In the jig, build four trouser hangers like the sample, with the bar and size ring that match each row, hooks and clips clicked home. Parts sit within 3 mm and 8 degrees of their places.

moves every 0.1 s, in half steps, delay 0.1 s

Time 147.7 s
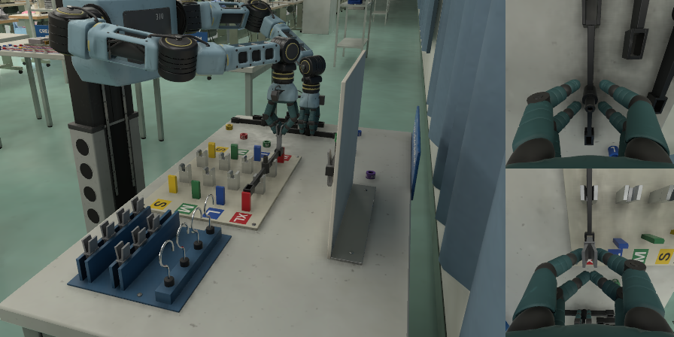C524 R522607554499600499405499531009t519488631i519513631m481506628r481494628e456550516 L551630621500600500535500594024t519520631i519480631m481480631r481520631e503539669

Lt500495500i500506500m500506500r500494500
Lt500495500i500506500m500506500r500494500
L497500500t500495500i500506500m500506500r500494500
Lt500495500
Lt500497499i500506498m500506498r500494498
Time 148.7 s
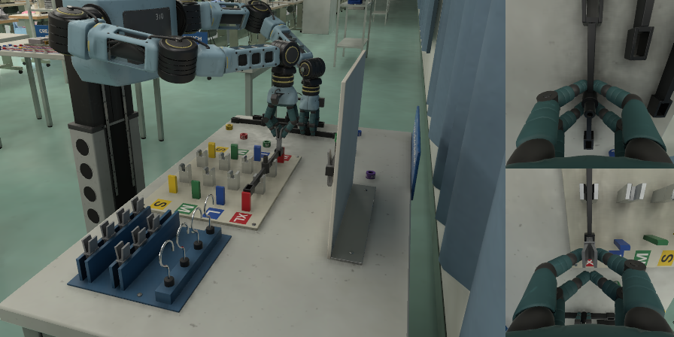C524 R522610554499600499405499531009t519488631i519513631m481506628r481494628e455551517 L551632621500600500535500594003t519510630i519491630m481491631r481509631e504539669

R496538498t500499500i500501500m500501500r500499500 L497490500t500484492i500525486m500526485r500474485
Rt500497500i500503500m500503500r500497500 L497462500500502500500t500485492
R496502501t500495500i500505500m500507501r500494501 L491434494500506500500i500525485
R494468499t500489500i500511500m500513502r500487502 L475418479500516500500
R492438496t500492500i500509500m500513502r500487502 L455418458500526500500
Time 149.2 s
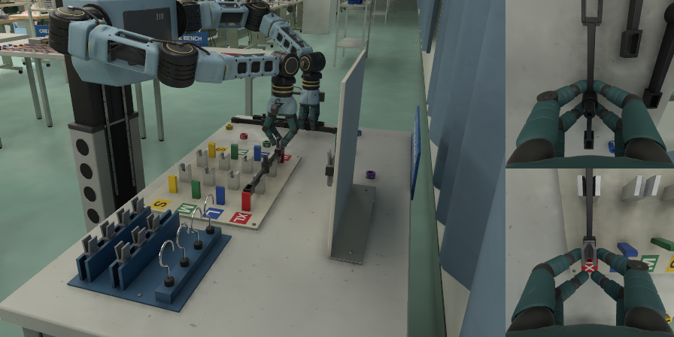C524 R522615554499600499405499531018t519483631i519517631m481511629r481490629e455554518 L551625621500600500537500593002t519509630i519491630m481491631r481509630e503538671

R485428486i500506500m500510502r500489502 L434430434500536500500
R477436475i500502500m500506501 L416444417500542500500
R467454464m500504501 L405456408500544500500
R461468456r500498500 L399466403501546502500e523484467
R456480453500500500500e476508436 L398472401501546502500e529480455
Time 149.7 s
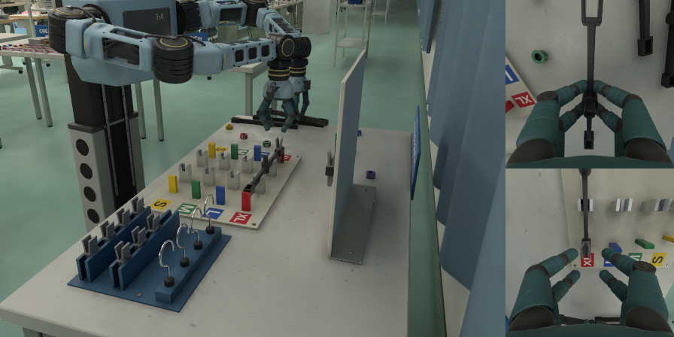C524 R518603550500600499405500531032t519476631i519524631m481523631r481477631e454550510 L536612606501600500560500580002t519509630i519491630m481491631r481509630e502535672

R451484449m500501500r500499500 L396474399501546502500
R448490444 L395476401498546501500
R443492437 L395476401498546501500
R440494433 L395476401498546501500
R434496429 L395476401498546501500e533480405
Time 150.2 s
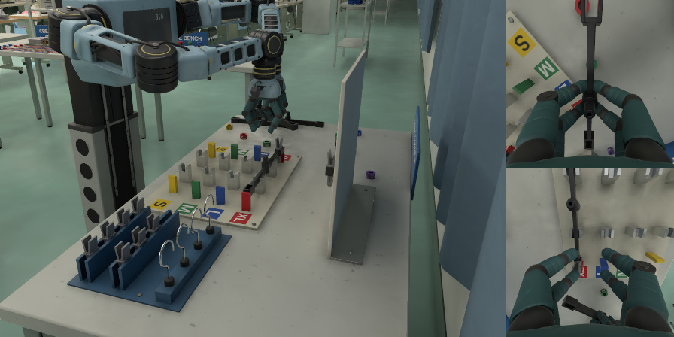C524 R508600539500600499405501531032t519476631i519524631m481524631r481476631e447551495 L514607585501600500583499555002t519509630i519491630m481491631r481509630e508531660

R430498422 L398478401498546501500e528480391
R426500420 L400478404500546503500
R424502417 L404478406500544503500
R422502415 L406480410498542501500
R422502415 L408482413498540501500
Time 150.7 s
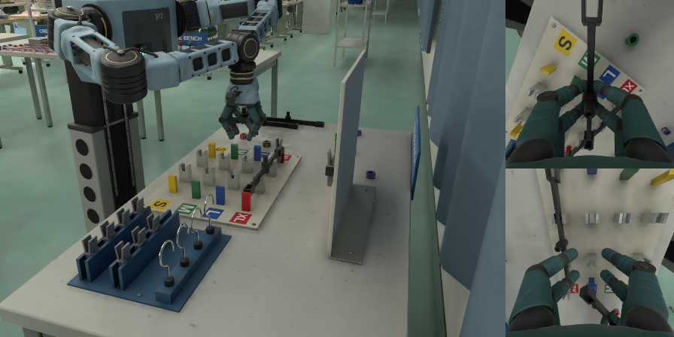C524 R493600522501600499405501531032t519476631i519524631m481524631r481476631e434553478 L493602565500600501597499525002t519509630i519491630m481491631r481509630e514527638

R422502415 L410486415498538501500
R422502415 L412490418498538501500
R424502414 L413496419498538501500
R422502415 L414506421498538501500
R424500417 L418518423498538501500e464510398
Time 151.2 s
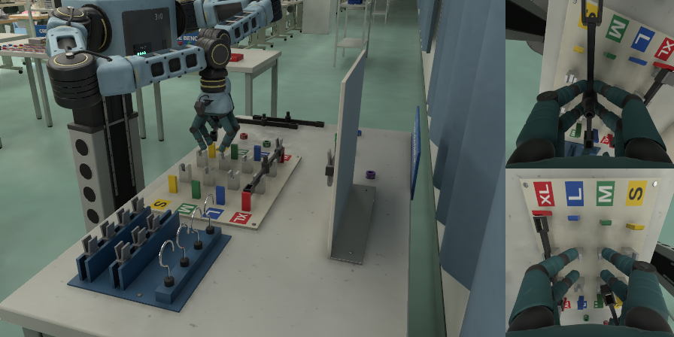C524 R477601504500600500405500531032t519476631i519524631m481524631r481476631e413552466 L474600547500600501600500496002t519509630i519491630m481491631r481509630e512527614

R424500417 L425540429498538501500e459526401
R422500415 L435558440498536501500e461534417
R422500415 L456566463498528501500
R421500414 L477562482497520500500t500485493m500526484r500474484
R420500412 L492546496
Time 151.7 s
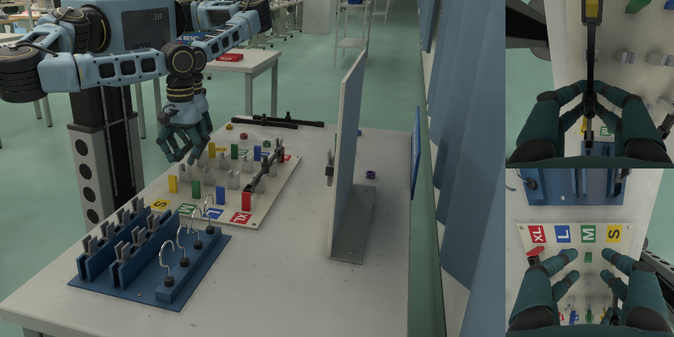C524 R460601485500600500405500531032t519476631i519524631m481524631r481476631e390548460 L461610534500600501596500471002t519509630i519491630m481491631r481509630e503532595

R417502412 L498528501
R418508413
R426516420
R447530442
R468540466
